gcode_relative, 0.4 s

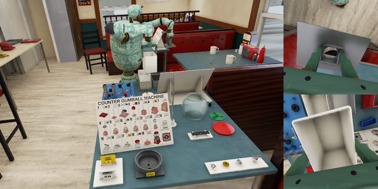R 412 -385 328, 0 1 -100, 86 50 1, 100. L 412 259 279, 0 0 -100, -49 87 0, 43. Base. Camera 966 -1843 778, -36 81 -46, 92 38 -4

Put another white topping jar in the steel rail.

T1 G91 G1 X0.0 Y0.0 Z0.0 A0.0 B0.0 C0.0 S89.6
T2 G91 G1 X0.0 Y0.0 Z0.0 A0.0 B0.0 C0.0 S32.7
M100 (base) 24.4 -1.9 -2.1
